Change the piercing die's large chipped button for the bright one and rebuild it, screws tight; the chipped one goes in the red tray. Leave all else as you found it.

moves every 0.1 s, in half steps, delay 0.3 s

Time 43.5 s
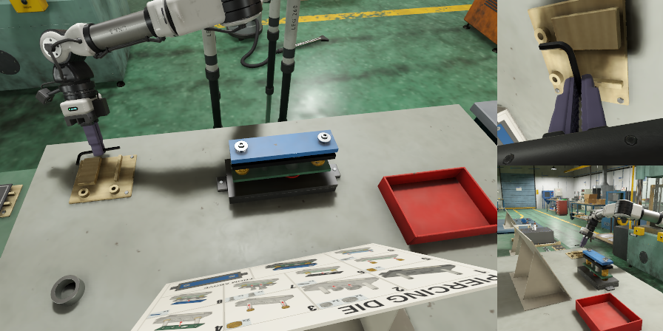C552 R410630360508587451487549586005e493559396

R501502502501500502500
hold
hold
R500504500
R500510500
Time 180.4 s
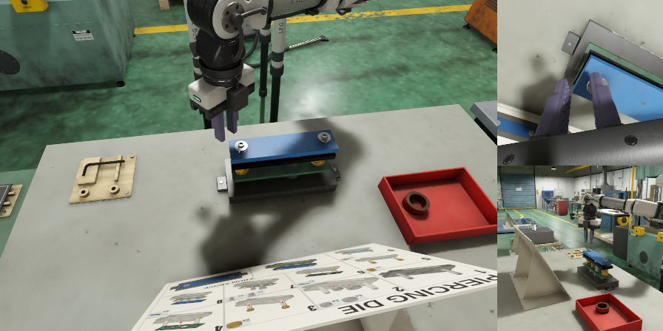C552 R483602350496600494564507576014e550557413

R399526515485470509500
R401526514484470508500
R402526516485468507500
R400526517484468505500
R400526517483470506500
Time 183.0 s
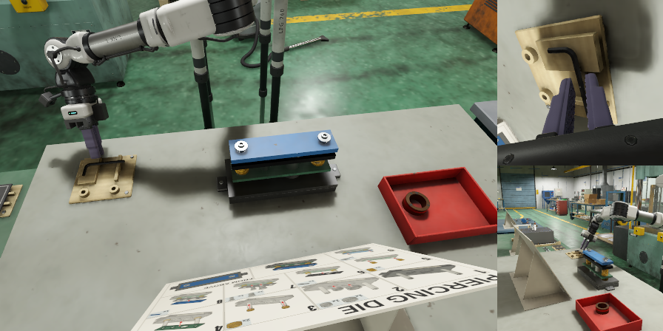C552 R407633363507587451488550586013e491560392

R510506496
R507508496
R502508496
R501510494
R500510493
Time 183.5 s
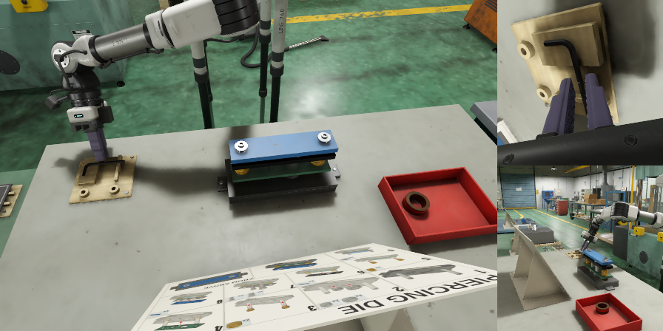C552 R410635362507586450489550586013e493560392

R500510493
R501510494
R501508497
hold
hold
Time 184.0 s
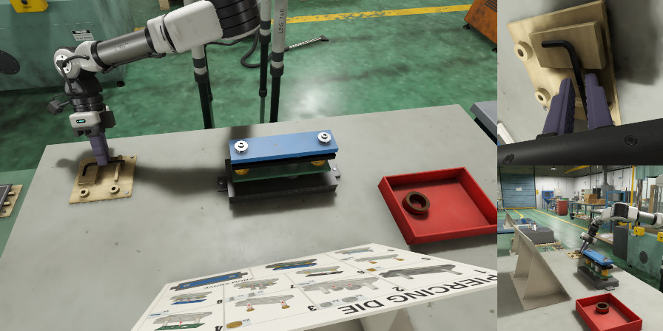C552 R410638360507586450489551586013e493562391

R500504500500500500487
hold
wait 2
R500502500
hold
hold
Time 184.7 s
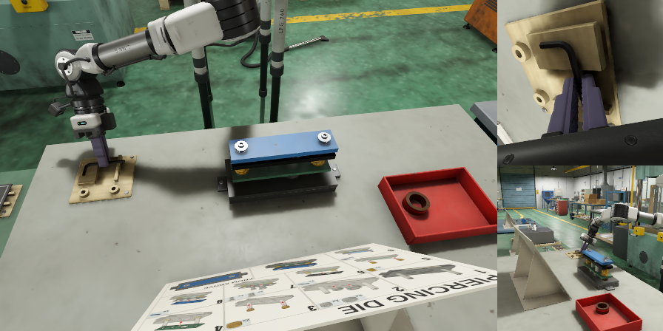C552 R410638360506586450489551585005e493562391

hold
R500480500
R504454500503498501500
R514432500508488502500
R529426501514476503500
R549432503521460508500
R565444502527448514500
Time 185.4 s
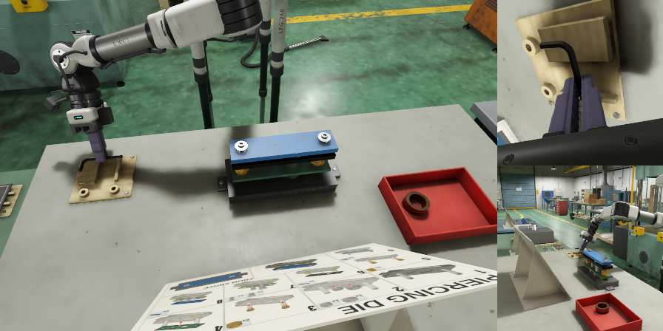C552 R412628360508588454483547587005e495558392

R570458503530442519500
R570468503531440523500
R568472503527440525500
R567472501524440527500
R563470499521440530500e588520521
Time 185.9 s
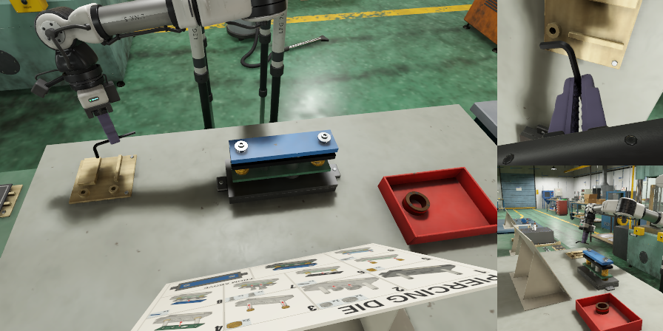C552 R427616361510597479442522578005e509555395

R562470497517440532500
R561472495512440535500
R561470495508440535500
R560468494506440536500
R560468491502440537500
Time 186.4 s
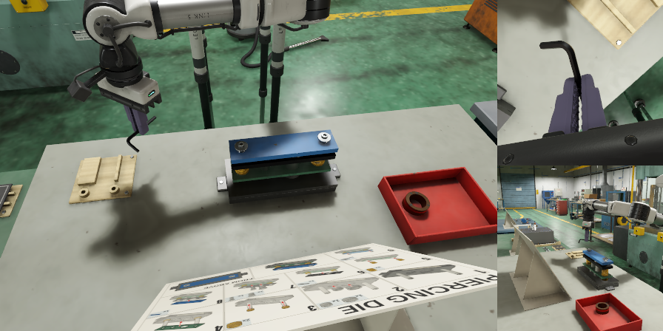C552 R444608361487599496407489536005e533559401

R561468488498440534500
R563468487493440535500
R563468487491440534500
R564470486487440532500e571518581
R565472483481440530500
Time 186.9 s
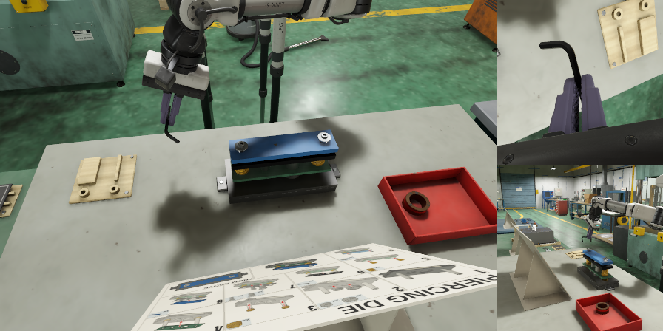C552 R460599358460590481411457484005e558563419

R567478482480440529500
R566488485478444525500
R558500488479452520500
R540518492485466514500
R520532495493480507500
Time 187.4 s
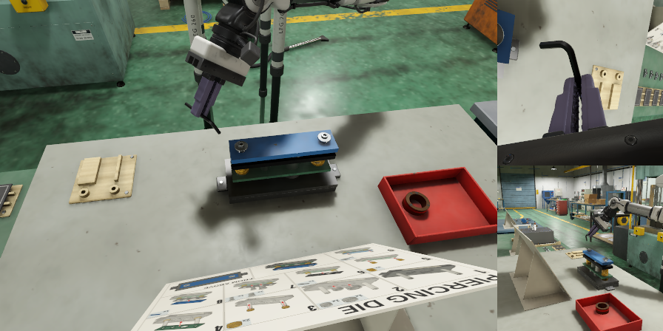C552 R478593354458572444445431453005e574567440

R508524497
hold
R501500502500500500500
R500500500
R502502499
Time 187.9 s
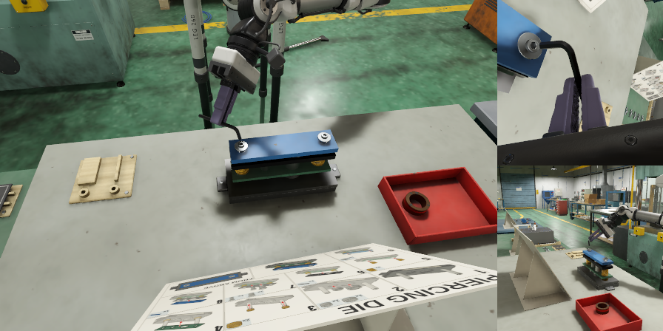C552 R484598353464564432458424450005e577571446

R504508500
R507514500
R504514500
R500512500
R500508500
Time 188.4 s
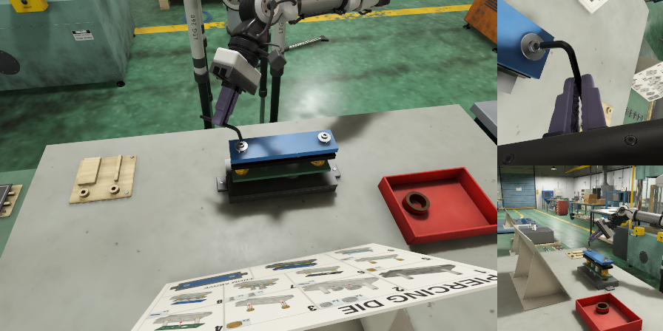C552 R485599353464564432458424450005e578572447

R500506500
hold
R498502501
R497502499
R496502498501500502500
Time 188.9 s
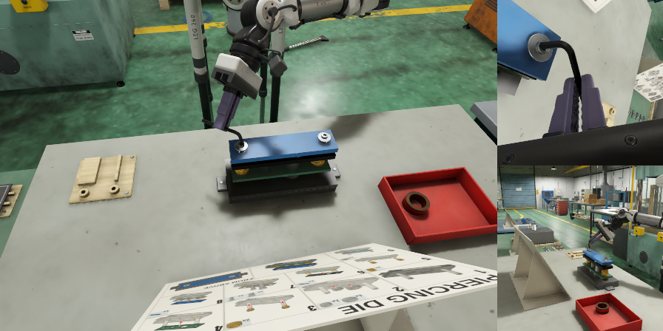C552 R485601353464564432458424450005e578573447

R496500498499500506500
R499498498496498509500
R502498499492494514500
R502496499490492518500
R505498504489504521500
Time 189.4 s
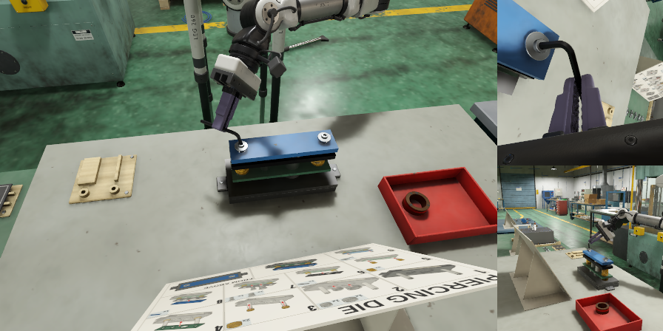C552 R484601353463562431461422451005e578576447

R508500509491516520500
R507502507496510512500
R503500501498496504500
hold
R500500500500496500500
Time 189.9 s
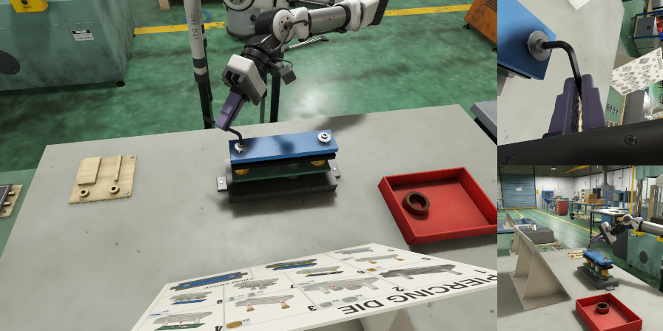C552 R486601354451550428472413459005e581587455

R500500500
hold
R500500500502500499513
hold
hold
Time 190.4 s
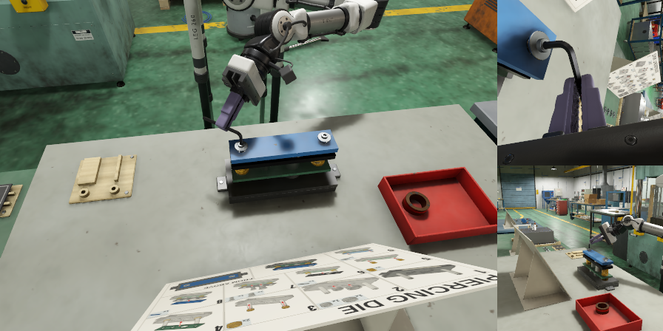C552 R486601354453549427474413458005e580588454

hold
hold
hold
R503498501
R510492513503500498500e503478512
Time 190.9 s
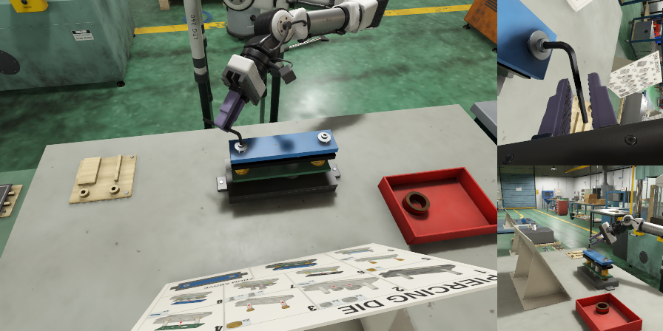C552 R486601354454550427473413458018e580587454

R515484521509500495482e509456518
R512484509524500485500
R505492492539500476500
R497494480547500469500
R495496480550500467500
R495494477550498467500
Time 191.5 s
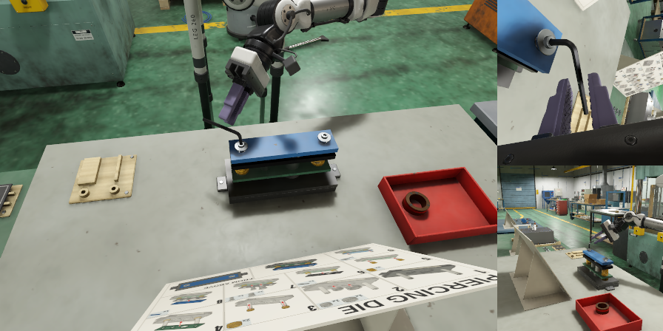C552 R488598356458562434467421448018e579572451

R495494477551498468500
R496494479549500469500e416452406
R496496482547500469500e415484404
R497506483541500472500e420498416
R497518488535500476500e432502436
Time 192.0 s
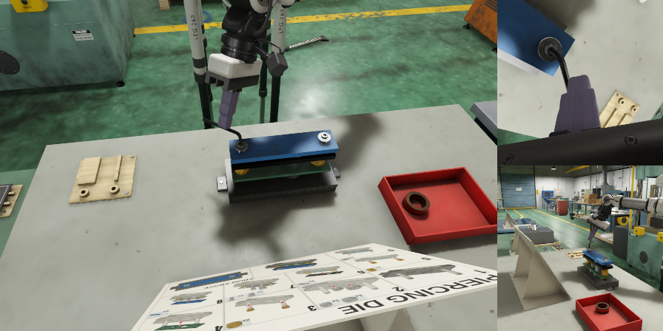C552 R487597350481594471451465420000e561551427

R500528493519500486500
R500532500507500493500
R502522515
R505510530500498500500
R521502546498496501500
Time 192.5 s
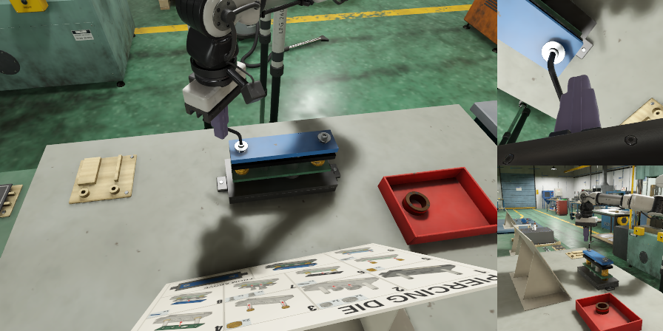C552 R486601347500600500446500416000e547552413

R542500549498494501500
R571500527500492500500
R585500492502492499500
R566500447503492501500
R527502418500492500500
